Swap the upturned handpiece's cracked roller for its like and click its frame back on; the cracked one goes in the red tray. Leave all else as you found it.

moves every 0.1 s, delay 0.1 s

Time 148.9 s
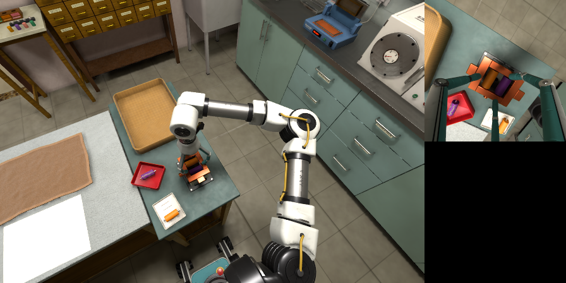C560 R480699339500600501548500412080t500453700i540523699m460523700e568635338

Ri501500500
hold
R500502498
R500506498
R500510499
R500513499
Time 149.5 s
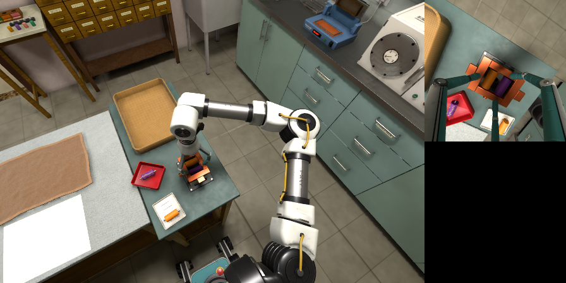C560 R480701339500600501548500412080t500453700i540523699m460523700e568636338

R499514499
R500516499e504504500
R499519499e502507501
R500521499e501507501
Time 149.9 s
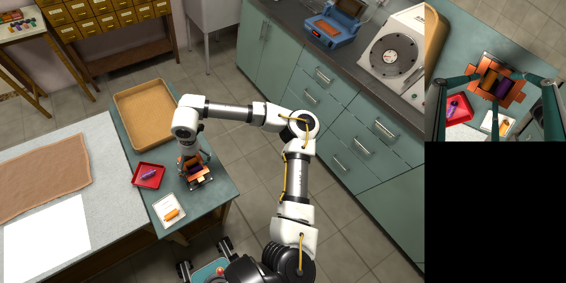C560 R480702340499600501548501412080t500453699i541523698m461523698e568637339

Ri500501502m498500502
R499520500
hold
Ri499502503
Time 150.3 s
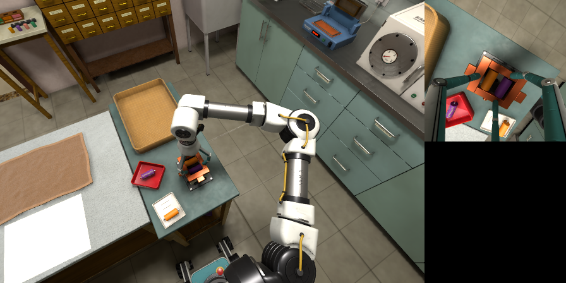C560 R479702340499600501547501412080t500453699i541523698m461523698e567636340

Rm497500503
Ri499502504
R500518499m497500504
R500514499
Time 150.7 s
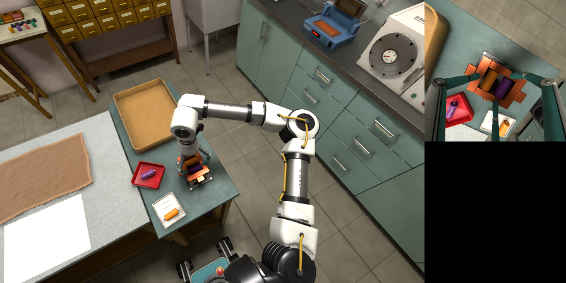C560 R479702340500600500548500412080t500453699i541523699m461523698e567636340

R500507499t500501501m496501503
R500497500m496501503
R499490501t500495500i504506502m490504502
R498483502t500492500i507507501m488506501
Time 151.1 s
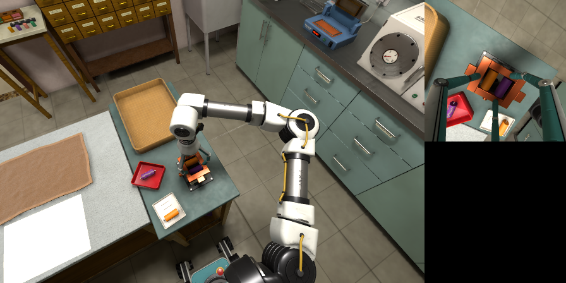C560 R480701339501600500548499412083t500453700i541525702m458524701e568636338

R497478503t500496500i504502500m493503500
R496477504t500494500i506501498m497503498
R495479505t500493499i507502498m497503498
R494480507t500487499i511505498m492505498
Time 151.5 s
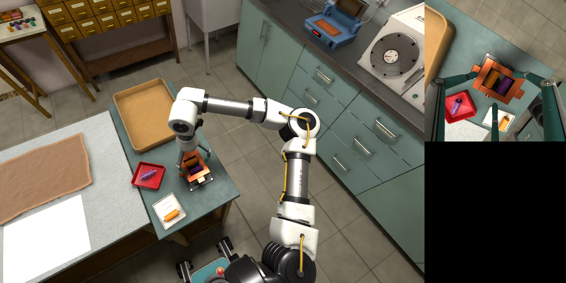C560 R479694341500600500548500412102t500443700i549529700m449529700e567633337

R495479507t500495500i504502500m497502500
R495480507t500493500i506503500m495503500
R496482506t500497500i503502500
R496486504t500492500i508504500m493504500
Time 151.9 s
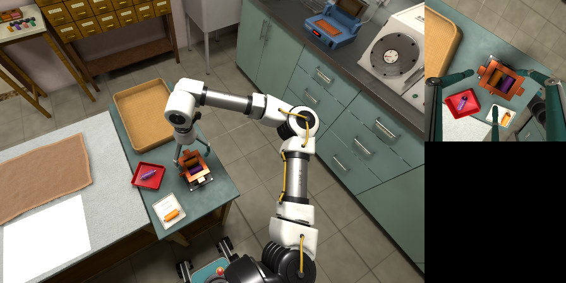C560 R478688344500600501548500412119t500434699i557533700m443533700e565630337

R497491502t500489500i510506500m490506500
Rt500487500i512507500m488507500
Rt500491500
R500499499
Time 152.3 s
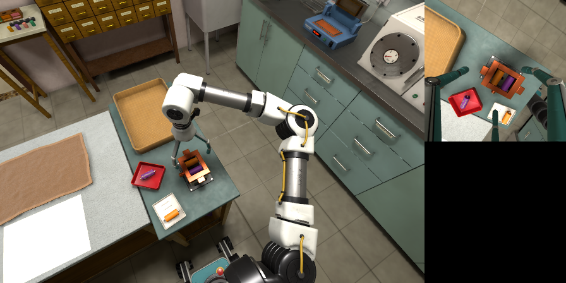C560 R477686344500600501548500412148t500420699i570540700m430540700e564629337

hold
hold
hold
hold
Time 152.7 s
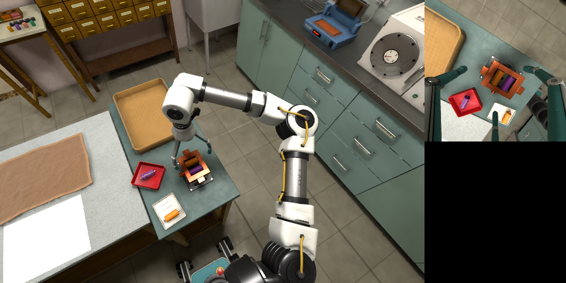C560 R477686344500600501548500412150t500419699i570541700m430541700e564629337

hold
hold
hold
hold
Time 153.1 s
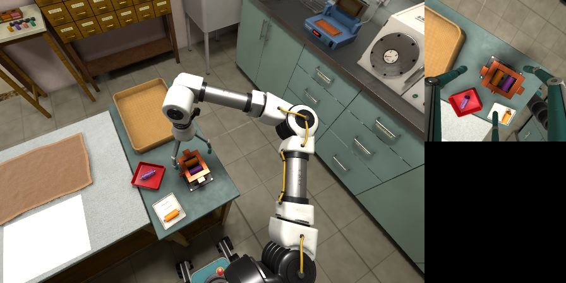C560 R477686344500600501548500412150t500419699i570541700m430541700e564629337

done
